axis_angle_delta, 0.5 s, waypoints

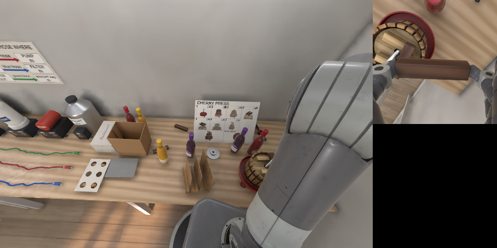R 516 -170 323, 1 0 -100, 72 -69 0, 103, tips 0 -66 176, 30 102 174, 0 60 178, -30 94 176. Base. Camera 13 181 841, 61 21 -76, 32 -95 0

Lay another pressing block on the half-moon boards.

position: -7.9 7.0 1.6; rotation: 0.00 0.01 1.00 33.7; gripper: 8.8; thumb: 0.0 2.5 -0.1; index: 0.0 0.7 -0.4; middle: 0.0 -3.7 -0.5; ring: 0.0 0.0 0.0
base: 0.0 0.0 0.0
